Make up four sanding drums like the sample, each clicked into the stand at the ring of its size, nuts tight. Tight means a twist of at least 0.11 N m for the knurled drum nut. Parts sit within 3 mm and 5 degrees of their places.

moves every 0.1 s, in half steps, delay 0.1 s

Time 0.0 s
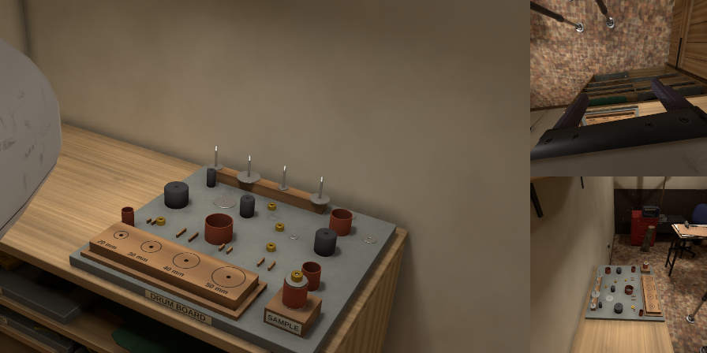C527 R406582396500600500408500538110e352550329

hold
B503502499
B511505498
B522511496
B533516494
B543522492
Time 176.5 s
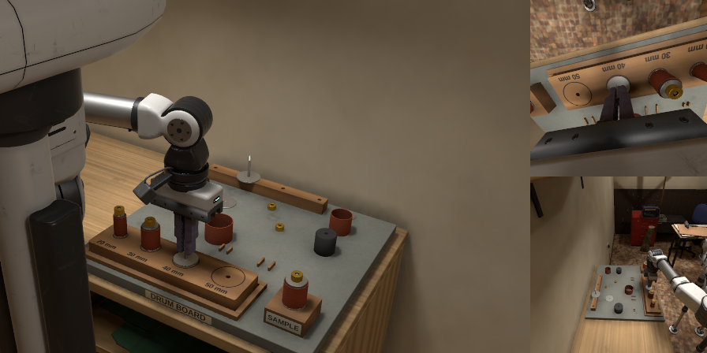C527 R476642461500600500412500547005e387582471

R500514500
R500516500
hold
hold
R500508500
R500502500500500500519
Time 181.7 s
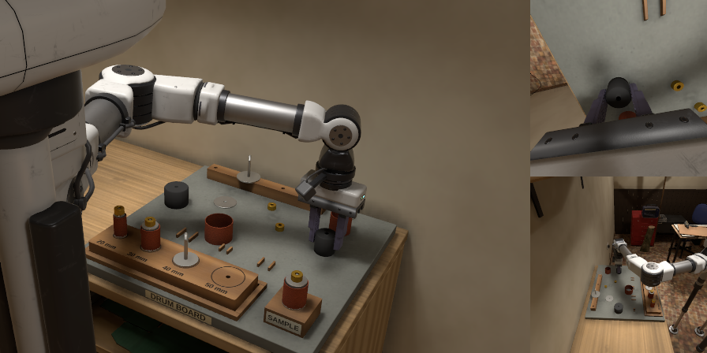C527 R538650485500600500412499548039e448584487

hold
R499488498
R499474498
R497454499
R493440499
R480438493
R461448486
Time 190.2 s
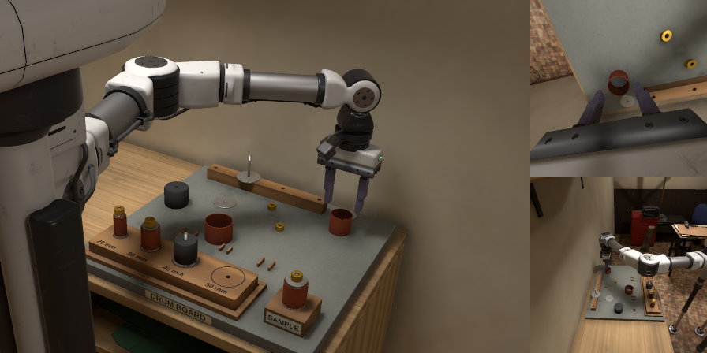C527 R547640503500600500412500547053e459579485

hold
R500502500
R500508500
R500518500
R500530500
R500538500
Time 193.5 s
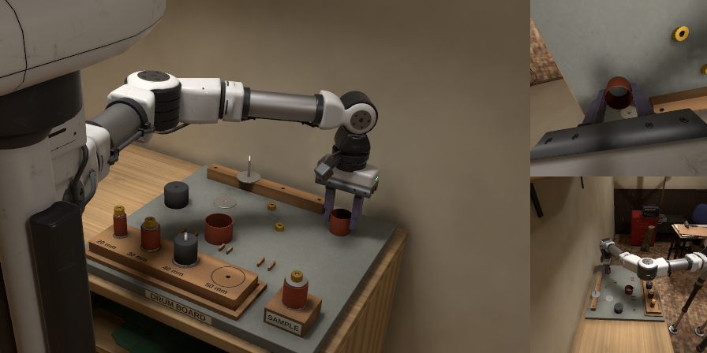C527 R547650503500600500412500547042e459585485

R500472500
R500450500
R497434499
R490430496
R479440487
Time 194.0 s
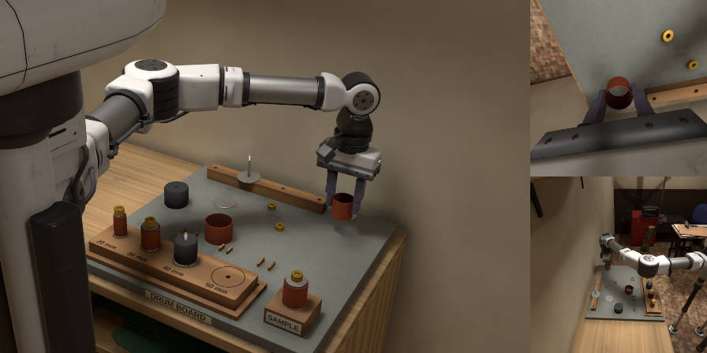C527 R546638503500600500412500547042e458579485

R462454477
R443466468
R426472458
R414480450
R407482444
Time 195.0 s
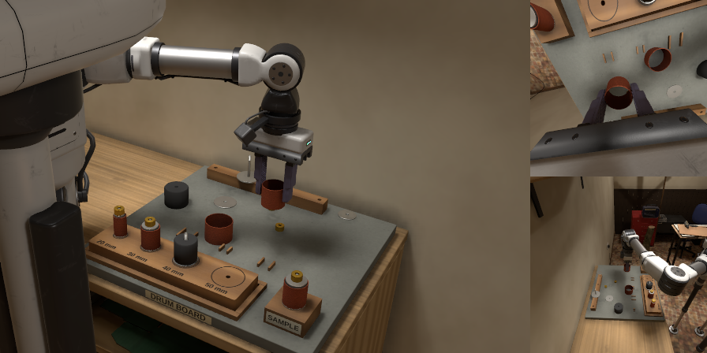C527 R507624479500600500412500547042e417571484

R405484445e414496471
R404484443e412500466
R408484446e414498461
R415490449e417502459
R430504458e434506463
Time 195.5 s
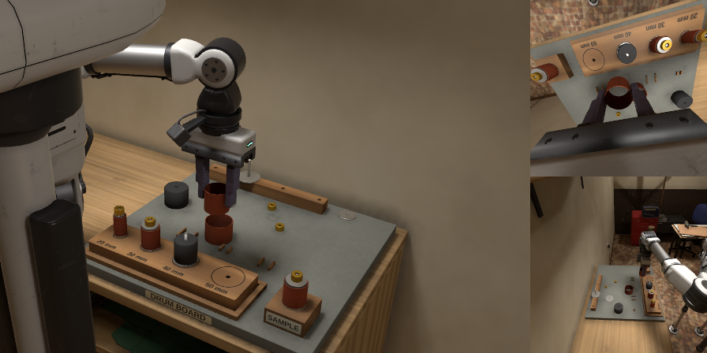C527 R486620466500600500412500547042e398570477

R447520468e448514470
R468538481e471522482
R483550492e483530492
R494544496
R499528498
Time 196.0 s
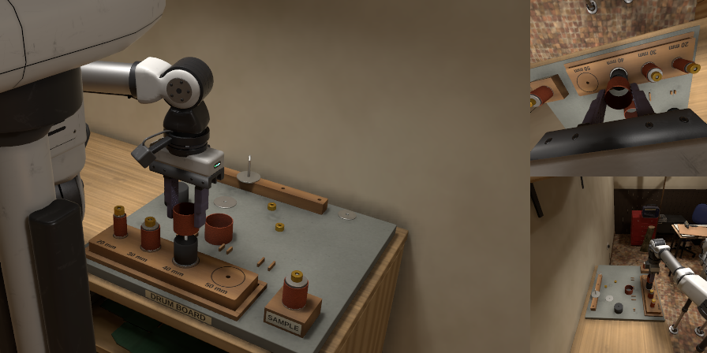C527 R476629460500600499412500547042e386576470

R502512499
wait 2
R500500500
hold
R498502501
R499506503
R501510502
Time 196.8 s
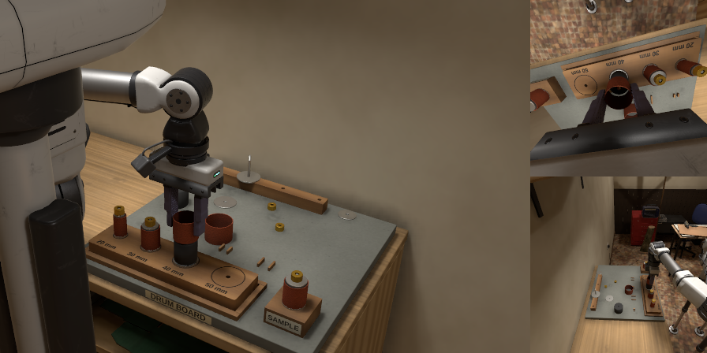C527 R476631460500600499412500547042e386577470

R500510500
R500510500
R500512500
R500512500
R500512500
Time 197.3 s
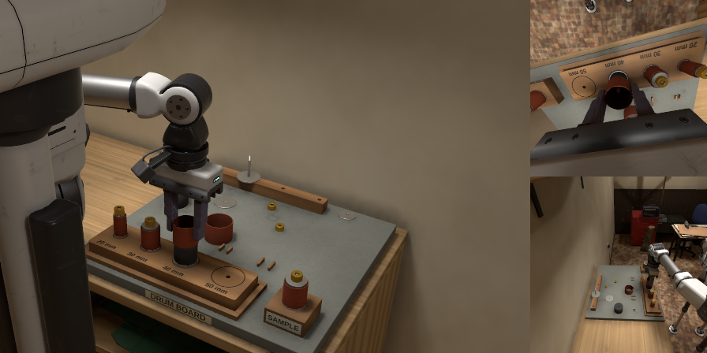C527 R476634460500600499412500547042e386578471

R500512500
R500512500
R500512500
R500512500
R500512500
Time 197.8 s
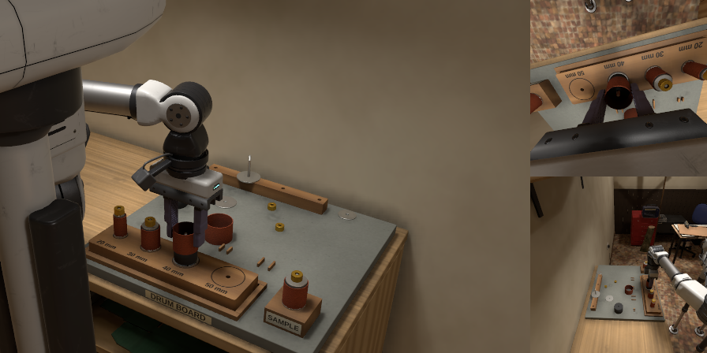C527 R476637460500600499412500547042e386580471

R500512500
R500512500
R500512500
R500512500
R500512500
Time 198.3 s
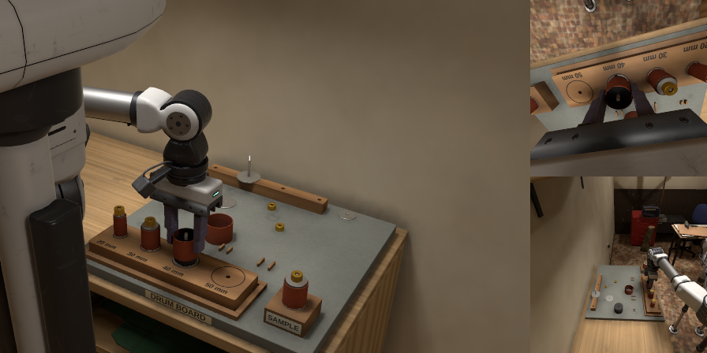C527 R476640460500600499412500547042e386581471

R500510500
R500506500
R500504500502500499510
hold
hold
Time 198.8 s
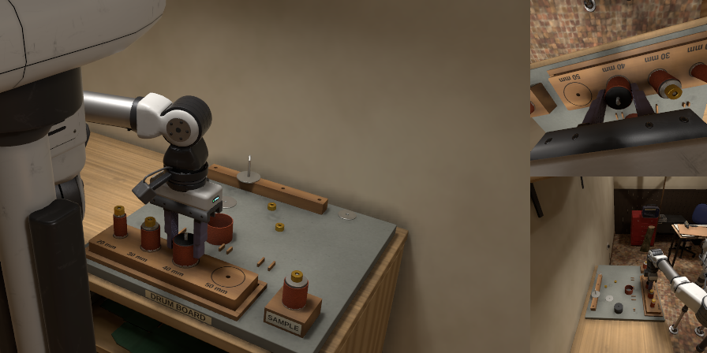C527 R476642460500600500412500547043e386582471

hold
hold
hold
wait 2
R500484500
R500464500
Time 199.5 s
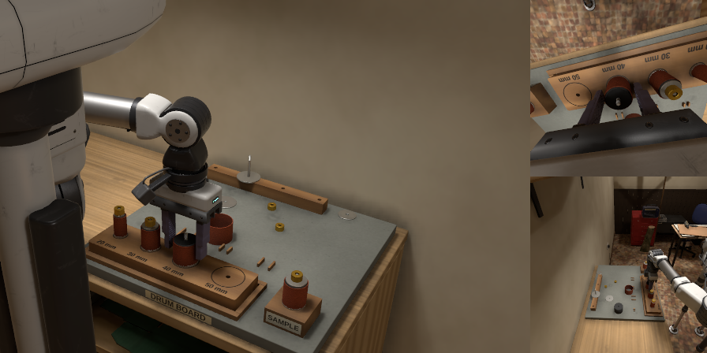C527 R476641460500600500412500547052e386581471

R500438500
R501422502
R506424504
R513438510499500503497
R531460522499500503496
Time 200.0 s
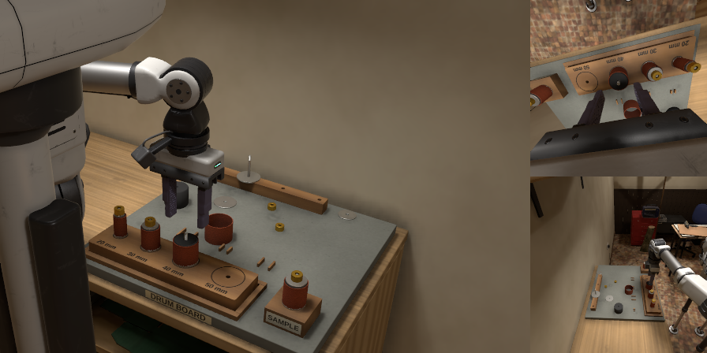C527 R476625461501600500412500547052e387574470

R548480536
R567500550
R580512560
R588518565
R592520568501500497500
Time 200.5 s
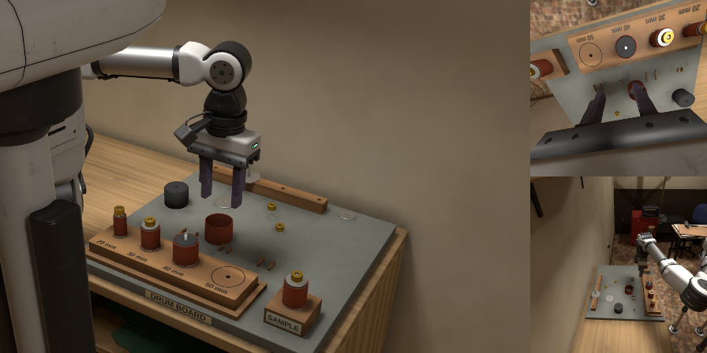C527 R492623472499600499412499547048e400570478

R592520568
R592520568
R592520568
R592522568
R592522568
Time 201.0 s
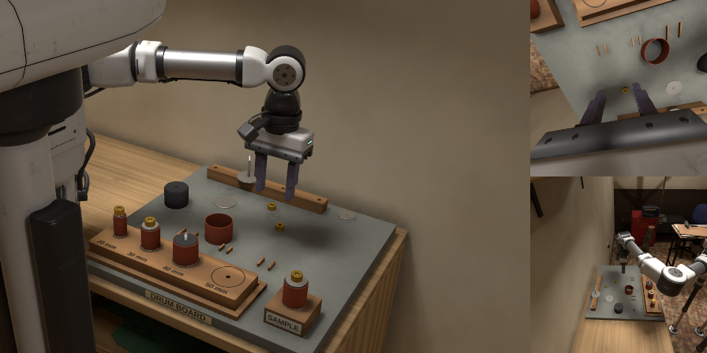C527 R517629492499600499412500547048e428573486

R592520569
R592520568
R590522568
R589522567
R586522565
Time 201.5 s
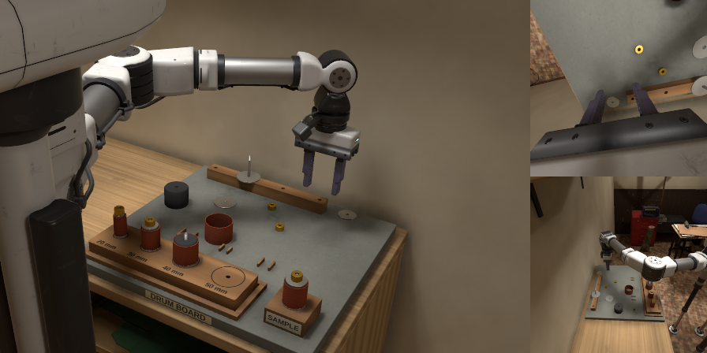C527 R540634509499600499412500547048e453576486

R574522556
R557526543
R533524527
R517522515
R505514507
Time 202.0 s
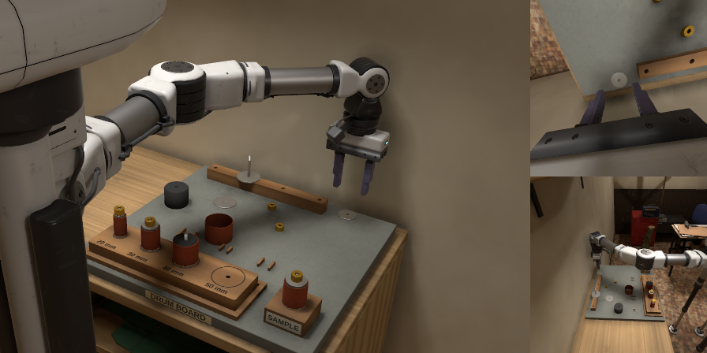C527 R552639518500600500412500547048e470580481

hold
hold
hold
R498512501
R498524501
R499538503
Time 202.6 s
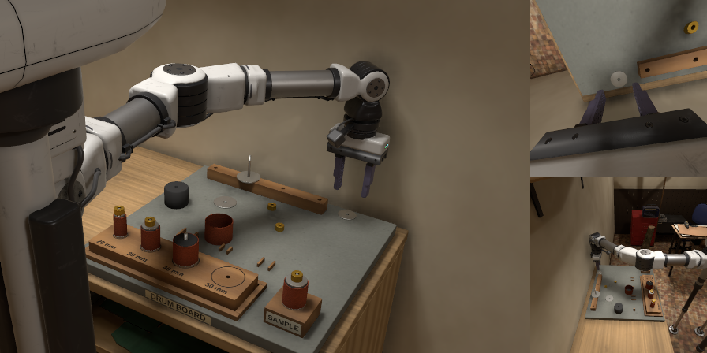C527 R552641519500600500412500547048e470581481

R499542503
R500542500
R500536500
R500528500
R500522500
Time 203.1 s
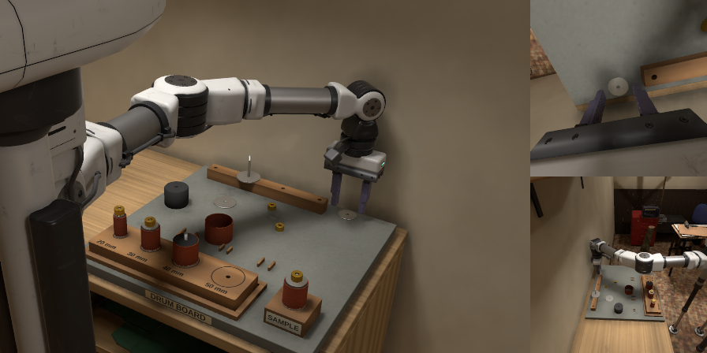C527 R552651519500600500412500547048e471586481

R500516500
R500510500
R500504500
hold
R500500500500500500484
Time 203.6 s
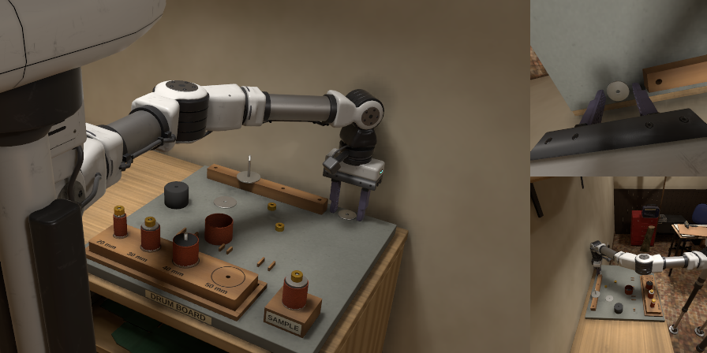C527 R552654519500600500412500547048e471587481

hold
hold
hold
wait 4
R500488500
R500472500
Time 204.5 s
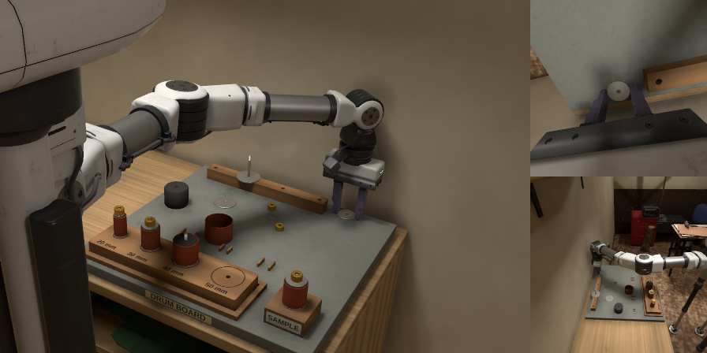C527 R552654519500600500412500547038e471587481

R497450499
R493440494
R479440485
R462452471
R440466456e418486522
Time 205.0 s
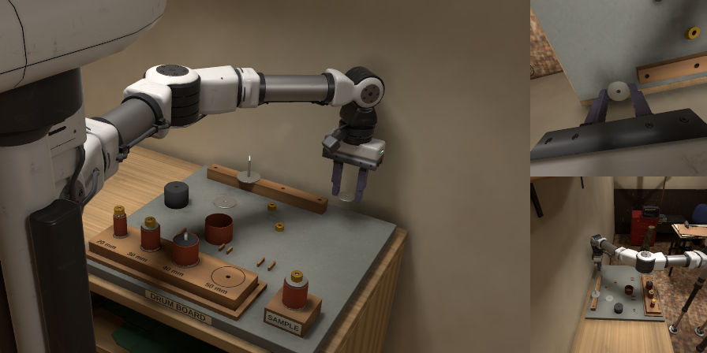C527 R549642517500600501412500547038e467581482

R424478443e407494522
R414484436
R408486432
R405488429
R405486429
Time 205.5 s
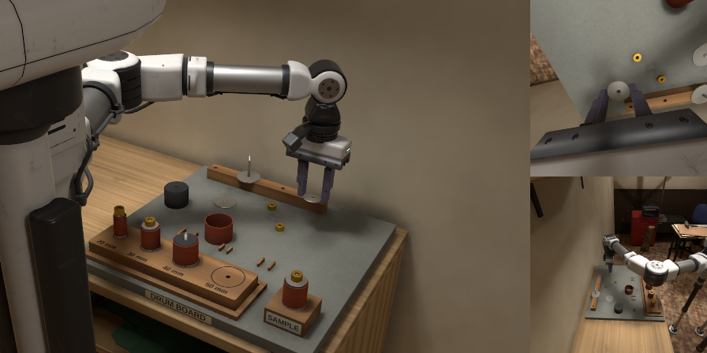C527 R529636501500600501412500547038e443578487

R405486429
R407486429
R407488429
R407486429
R405486429
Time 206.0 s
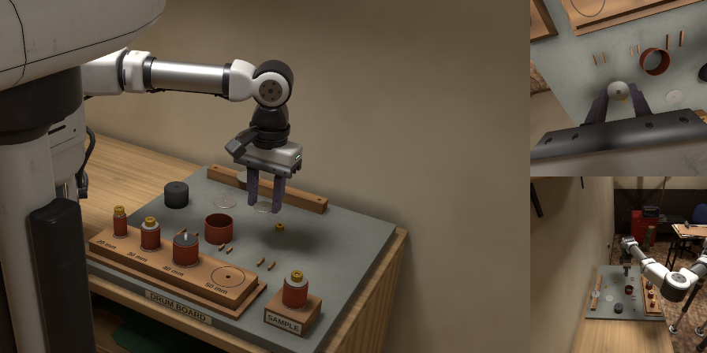C527 R506633483500600501412500547038e418575485

R405486429
R408488431
R411490433e419502458
R423494441
R438502452
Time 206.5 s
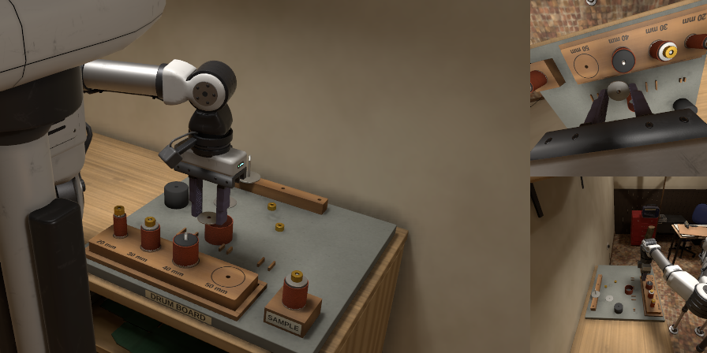C527 R483629466500600501412500547038e395574476

R462510471
R481516486
R494512496
hold
hold
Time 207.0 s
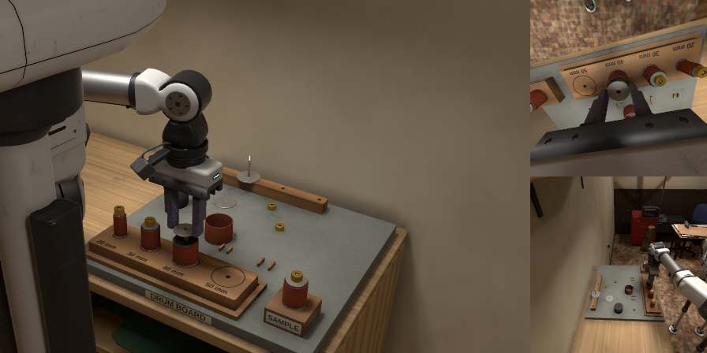C527 R475632460500600500412500547038e386576470

R502500499
R502502499
R503506501
R501508502
R500510500
R500512500
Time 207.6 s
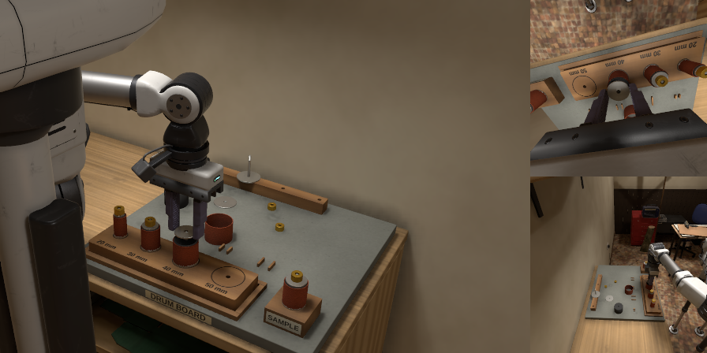C527 R476633460500600500412500547038e386576470

R500512500
R500512500
R500510500
R500506500
R500502500501500502510
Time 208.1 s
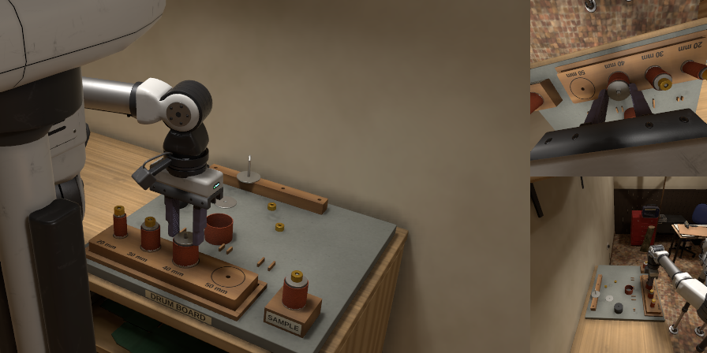C527 R476636460500600500412500547038e386578471

hold
hold
hold
hold
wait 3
R500486500
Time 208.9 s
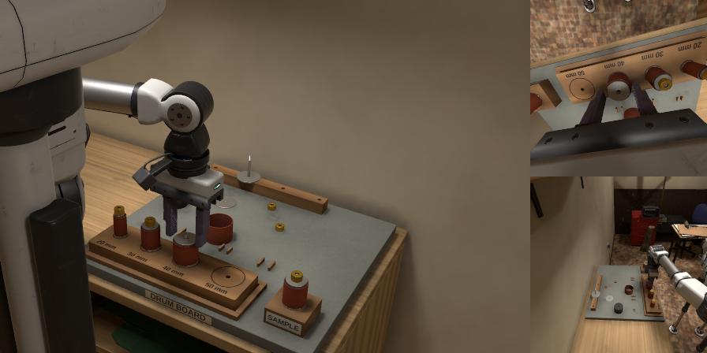C527 R476636460499600500412499547048e387577471

R501468502
R504452505
R510448509500498500479
R525460522500484500500
R540478537500470500500
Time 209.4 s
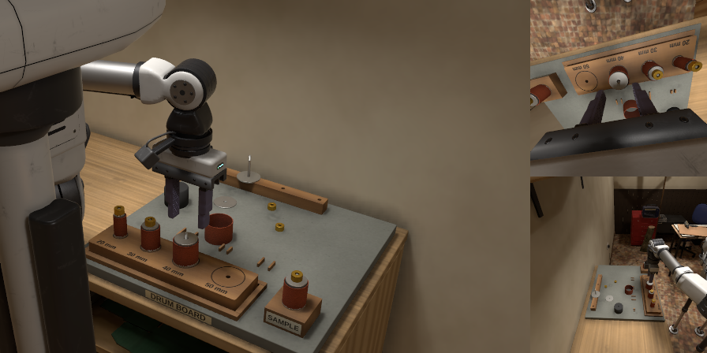C527 R477626462500600500411499546048e388573471

R556500555500462500500
R567516567499460498500
R576526572499460498500
R578528576502460499500
R578528576502460499500
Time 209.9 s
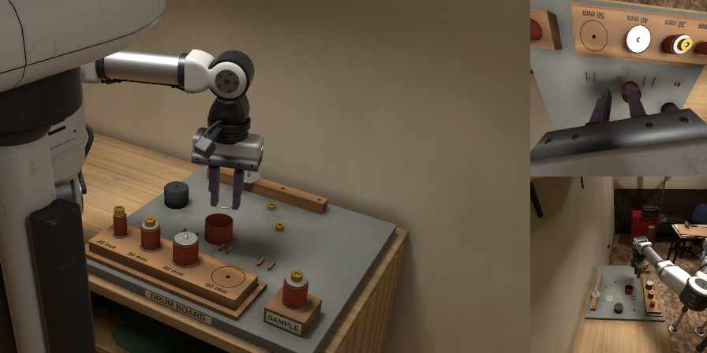C527 R493628477499600499401500513027e401571478

R578526576502460499500
R576526572502460499500
R573528569502460499500
R560530559501460497500
R548528547501460497500
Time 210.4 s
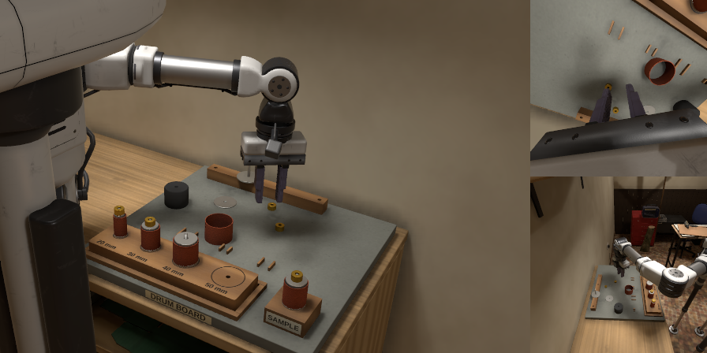C527 R512635496499600500403499478027e421573485

R528526530502460499500
R512520512502462499500e514514503
R503512503500476500500e503512501
R500504500
hold
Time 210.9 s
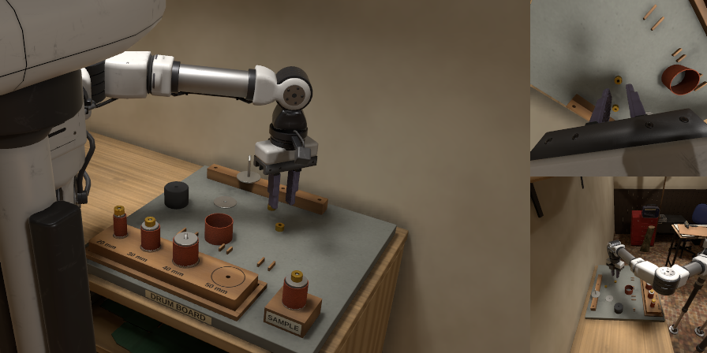C527 R517640501500600500413499451027e429576487

hold
R500512500
R500524500
R500540500
R500548500
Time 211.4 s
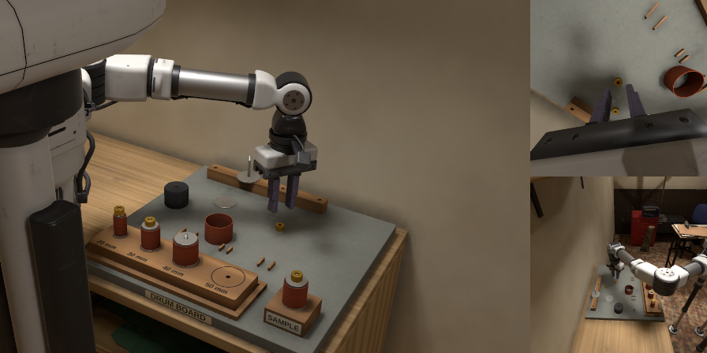C527 R517645501500600500413499451027e429579487

R500548500
R501540502
R500528500
R500516500
R500506500
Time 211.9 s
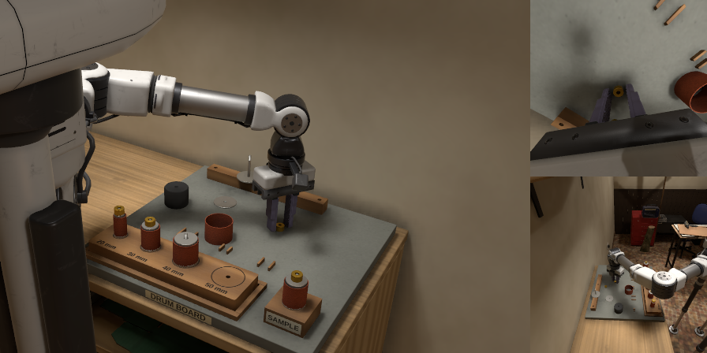C527 R517653501499600500413499451027e429583487

hold
hold
R500500500500500500483
hold
hold
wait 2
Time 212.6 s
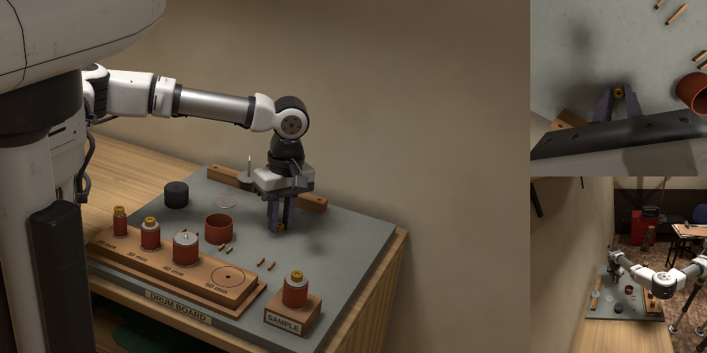C527 R517654501500600500413499451017e429583487

hold
R500500500500500500493
R500500500500500500504
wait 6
R500486500
R500472500
R497452499
R495442493500496500500
R482440484500484500500
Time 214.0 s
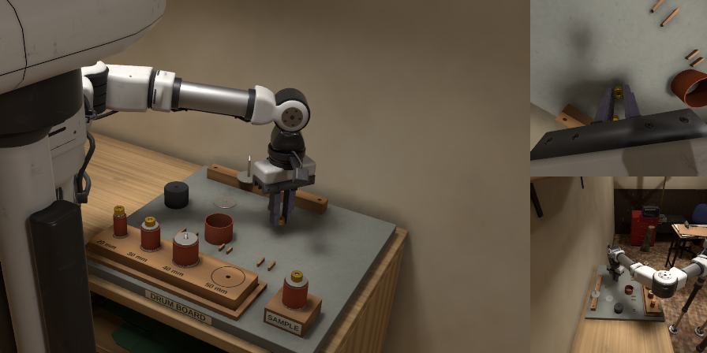C527 R517649501500600500413500451017e429580487

R470448469500470500500
R449460452500460500500
R434470437500458500500
R426476427498460501500
R422478424498460501500e420488475
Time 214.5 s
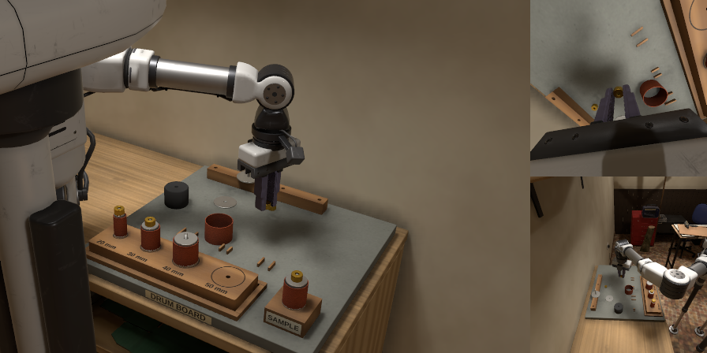C527 R505636490500600501431501428017e414571483

R419480421498460501500e422486470
R419480421498460501500e424480465
R422480422498458501500e427480461
R425482425498458501500
R433488435498460501500
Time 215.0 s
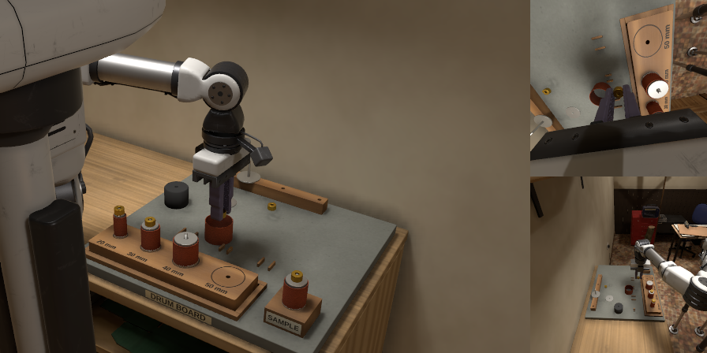C527 R485630470500600500461500408017e394567474

R446496449498460501500
R467506468500460500500
R485514485500454500500
R496512495498428501500
R500506500500404500500
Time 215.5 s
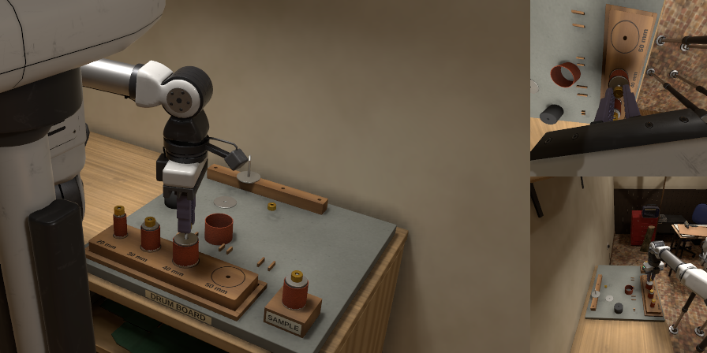C527 R476631460500600500499500400017e386564468

R500500500500398500500
R500500500500410500500
R500500500500444500500
R502500499500478500500
hold
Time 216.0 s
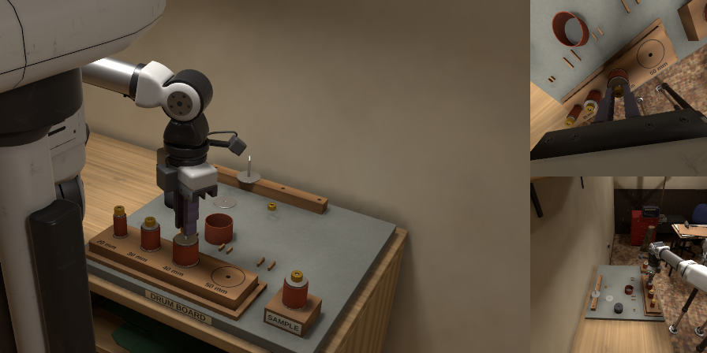C527 R476631460500600500564500423017e387559467

hold
R501500502500500500500
R499502503
R498506501
R500508500
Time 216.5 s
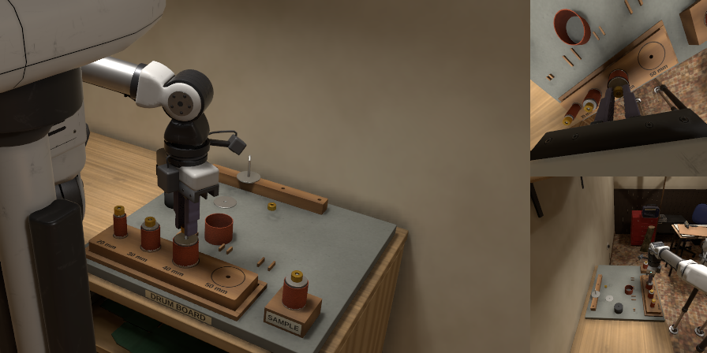C527 R476632460500600500564500423017e387559467

R500510500
R500510500
R500508500
hold
hold
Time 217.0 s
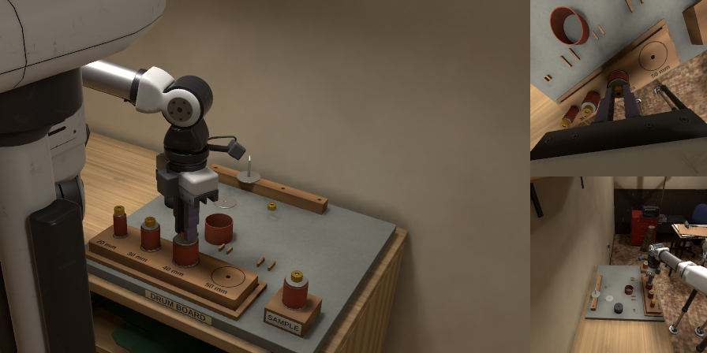C527 R476634460500600500564500423017e388560468

R500502500500546500500
R500502500500592500500
R500502500500616500500
R500502500500618500500e496534506
R500502500500620500500
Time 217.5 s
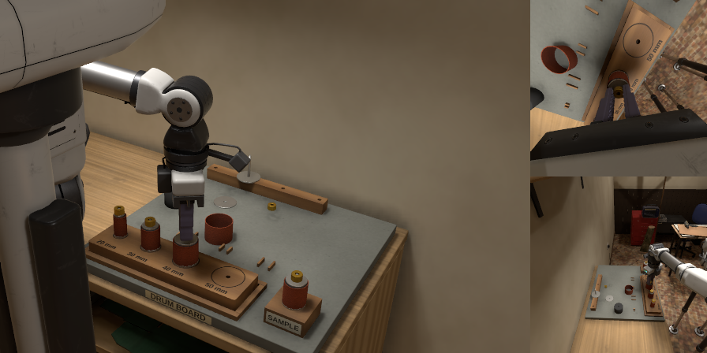C527 R476634460500600500498500400017e387565469

R500502500500620500500
R500502500500618500500
R500502500500618500500
R500502500500618500500
R500502500501618502500
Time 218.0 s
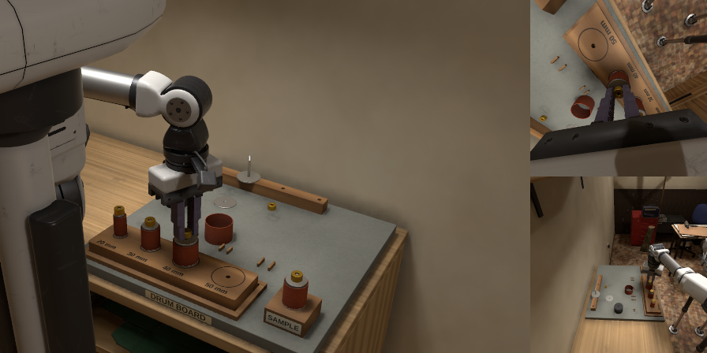C527 R476634460500600500412500452016e386571470

R500502500501618502500
R500502500500618500500
R500502500500618500500
R500502500501618502500
R500502500501618502500
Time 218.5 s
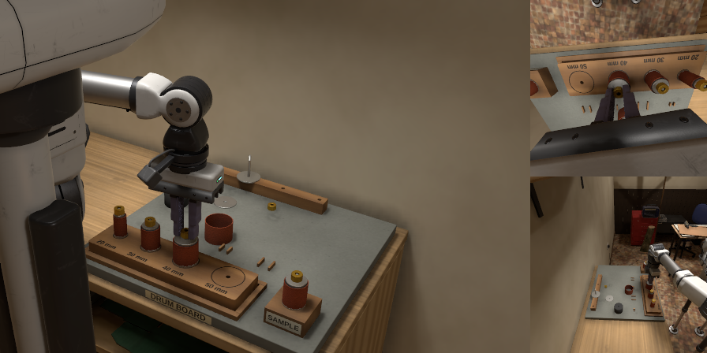C527 R476634460500600500410500543016e386574470

R500502500500618500500
R500502500500616500500
R500502500500606500510e501524502
R500502500501572502500
R500502500500526500500
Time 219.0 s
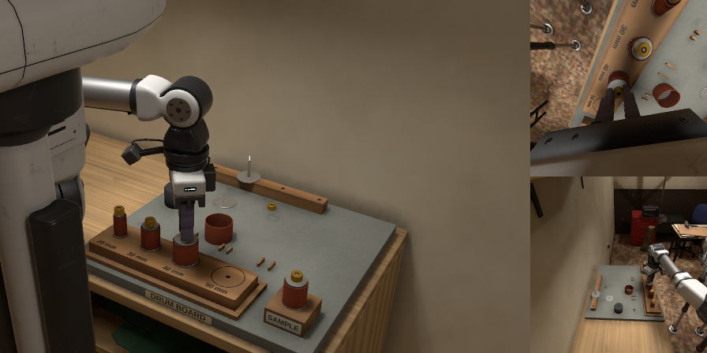C527 R476634460500600500489500599016e387579471

R500502500500464500500
R500502500500412500500
R500500500500386500500
R500498500500382500500
R498498501500382500500
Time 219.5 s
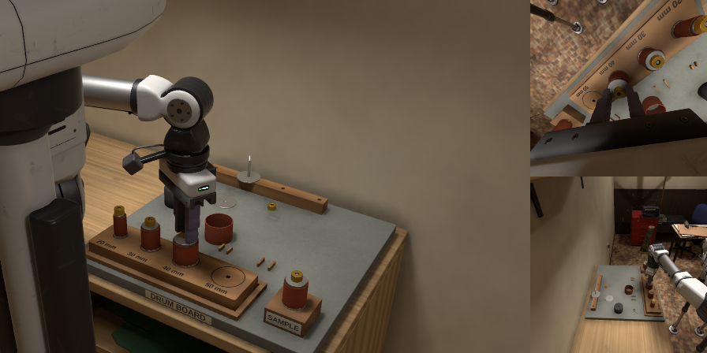C527 R476634460500600500437500577026e387577471

R500500500500382500500
R500500500500382500500
R500500500499382498500
R500500500499382498500e496488495
R500500500500382500500
